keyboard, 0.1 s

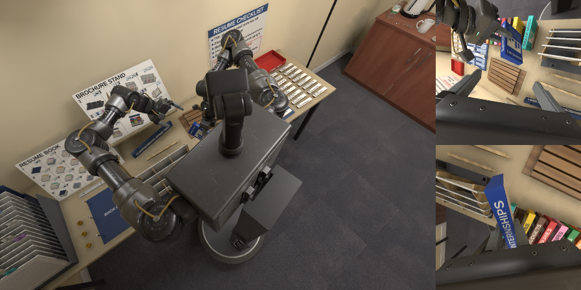R -97 944 612, -20 98 -9, 34 16 93, 24. L -248 825 627, 53 81 23, -68 57 -46, 110. Base. Camera 1184, -3 87 49, 100 3 0

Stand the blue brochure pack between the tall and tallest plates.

R> a12 r9 w8 k1 q7 j5 x24
